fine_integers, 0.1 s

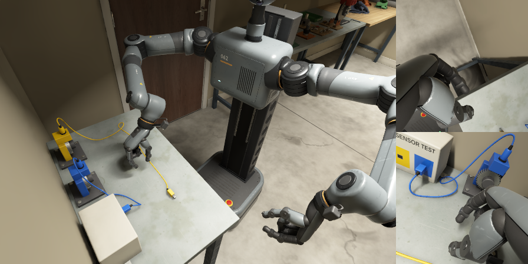R 573 -97 64, 5 25 -97, 96 -29 -3, 19, tips 16 21 124, 26 71 125, 6 43 75, -13 40 67. L 533 394 193, 24 -86 -45, -22 -50 84, 10, tips 17 -28 123, 25 -64 125, 6 -44 75, -13 -40 67. Base. Camera 881 416 769, -57 -45 -69, -65 75 5
57253,-9662,6422,-23769,-17478,-2878,1945,1642,2128,12365,2570,7097,12496,560,4348,7457,-1310,4019,6666,53309,39387,19349,20557,-822,3833,962,1693,-2804,12345,2509,-6445,12488,560,-4386,7505,-1308,-3998,6656,0,0,0

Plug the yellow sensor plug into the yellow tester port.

56948,-3721,5569,-22880,-15929,-3958,1969,1683,2120,12357,2621,7081,12497,560,4338,7467,-1332,4029,6588,53279,39387,19265,20559,-827,3825,982,1644,-2733,12414,2552,-6496,12482,560,-4402,7442,-1328,-3993,6634,-4,0,-2
